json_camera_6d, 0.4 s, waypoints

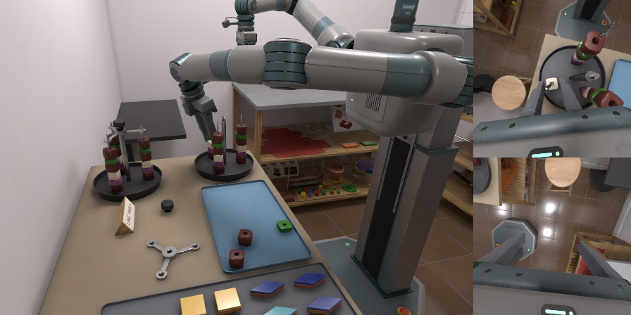R 35 -357 1310, 0 90 44, -25 -43 87, 128. L -85 -61 1046, 25 76 60, 61 36 -71, 36. Base. Camera 496, 1 -90 -44
{"right": {"position": [0.035, -0.357, 1.310], "rotation": [-0.968, 0.107, -0.225, -0.249, -0.428, 0.869], "gripper": 0.128}, "left": {"position": [-0.085, -0.061, 1.046], "rotation": [0.750, -0.545, 0.376, 0.612, 0.356, -0.706], "gripper": 0.036}, "base": [0.000, 0.000, 0.000]}

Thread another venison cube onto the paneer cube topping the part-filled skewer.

{"right": {"position": [0.035, -0.357, 1.310], "rotation": [-0.968, 0.106, -0.226, -0.249, -0.429, 0.868], "gripper": 0.128}, "left": {"position": [-0.124, -0.085, 0.970], "rotation": [0.750, -0.542, 0.379, 0.613, 0.354, -0.706], "gripper": 0.041}, "base": [0.000, 0.000, 0.000]}
